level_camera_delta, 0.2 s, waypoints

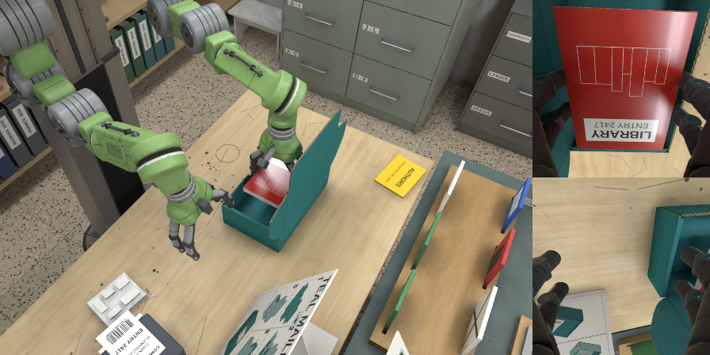R -116 789 520, 20 97 13, 51 -21 84, 114, tips 18 -65 147, 18 65 147, -18 65 147, -18 -65 147. L 41 824 685, 0 100 0, -85 0 53, 100, tips 19 59 148, 18 -57 147, -18 -57 147, -18 59 146. Base. Camera 934, 1 77 64, 100 -1 0

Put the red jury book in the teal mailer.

R500500500500500500499t500500500i500500500m500500500r500500500 L501525500500500500485t500490501i500521501m500523501r500473501 B500500500
